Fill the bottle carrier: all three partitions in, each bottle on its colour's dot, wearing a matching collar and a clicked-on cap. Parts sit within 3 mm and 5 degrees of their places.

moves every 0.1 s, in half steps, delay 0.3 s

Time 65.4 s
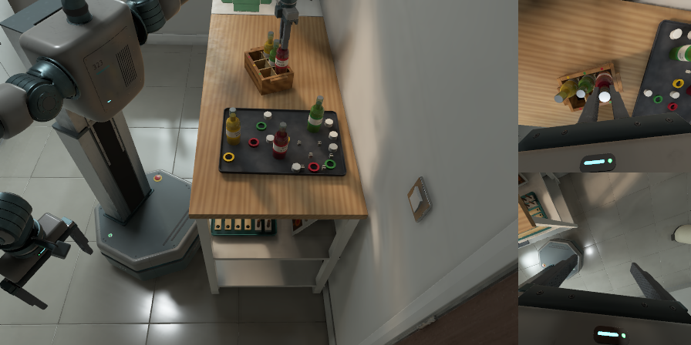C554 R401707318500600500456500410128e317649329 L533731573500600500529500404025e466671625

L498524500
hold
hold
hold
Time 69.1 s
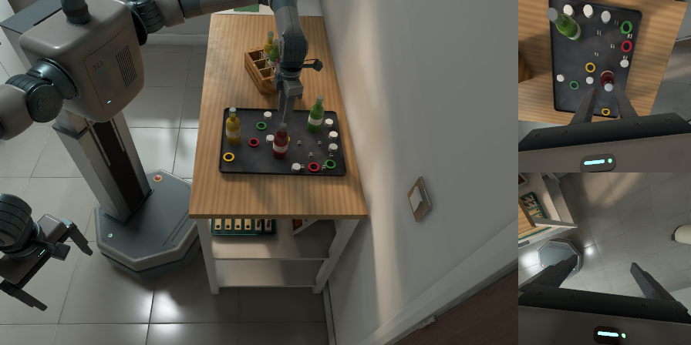C554 R401707317500600500456500410128e317649329 L530726467499600501529501404043e515655551

hold
hold
hold
hold
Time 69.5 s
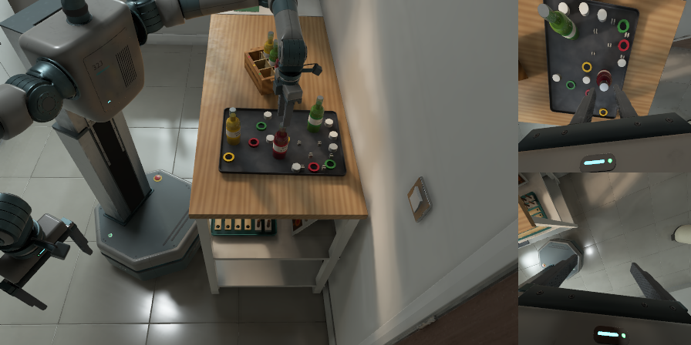C554 R401707318500600500456500410128e317649329 L530727466500600500529500404043e515656550

L499500506
hold
hold
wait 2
L499514502
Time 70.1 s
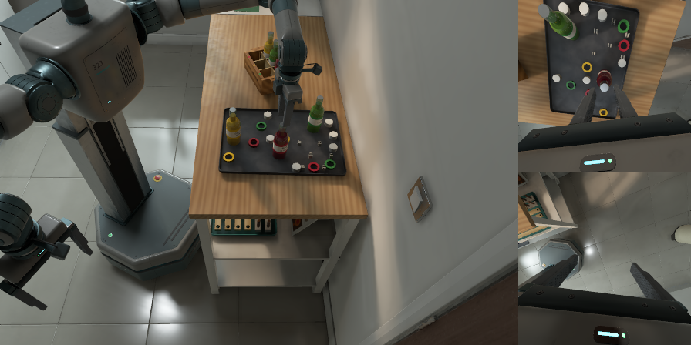C554 R401707318500600500456500410128e317649329 L530727467500600500529500404043e515656551

L499532504
L499554504
L499564504
L499560502
L499548502
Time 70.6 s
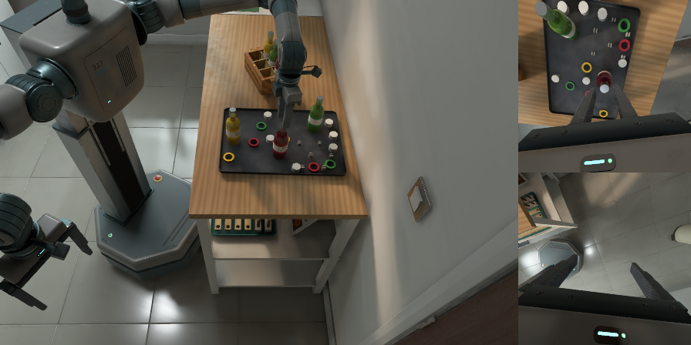C554 R401707318500600500456500410128e317649329 L530732467500600500529500404043e515658551

L499528502
hold
hold
L499498502500500500460
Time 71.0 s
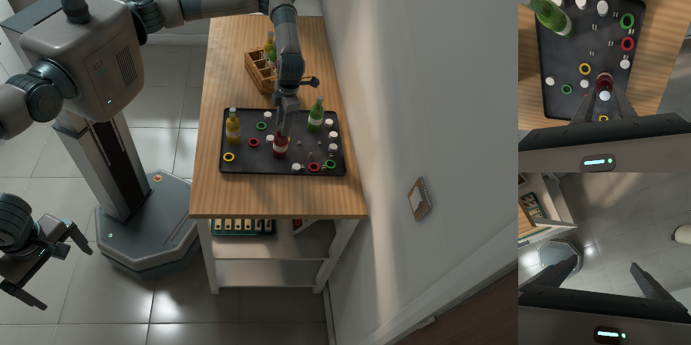C554 R401707318500600500456500410128e317649329 L530741467500600500529500404043e516663550

L499498502500500500460
L499498502500500500462
hold
L499494502
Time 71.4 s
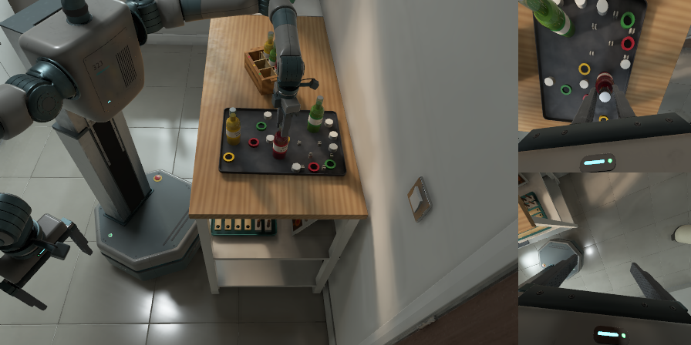C554 R401707318500600500456500410128e317649329 L530741467500600500529500404025e516663550

L499476504
L498450509
L494420528
L488404554
L482414590e475458584
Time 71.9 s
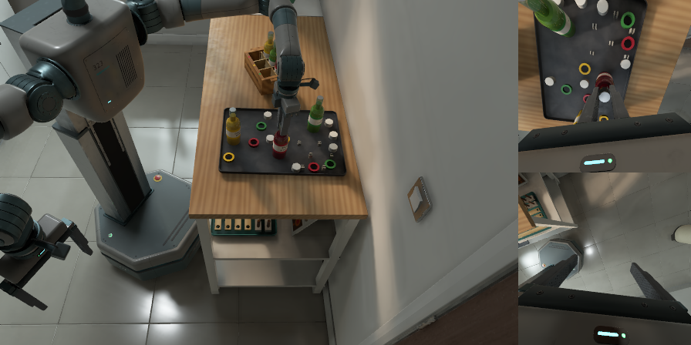C554 R401707318500600500456500410128e317649329 L530737467500600500529500404025e516662551

L479434618
L474454634500500500500
L473464640
L472468642
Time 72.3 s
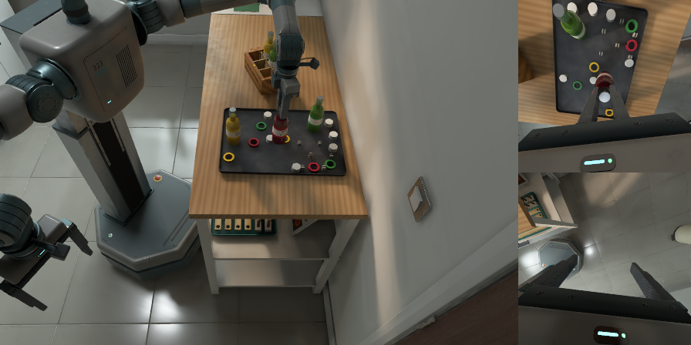C554 R401707318500600500456500410128e317649329 L527724482500600500529500404025e512655563

L472468642
L470470643
L470470643
L470470643e416518614
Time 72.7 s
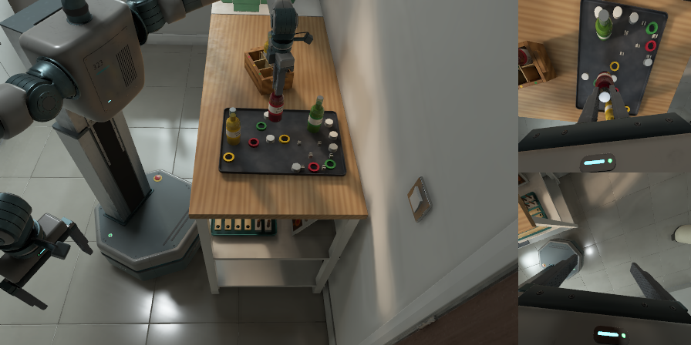C554 R401707318500600500456500410128e317649329 L524720502500600500529500404025e503656585

L472470642e412522607
L472468642e408526600
L472468642e408532590
L472468642e405536584
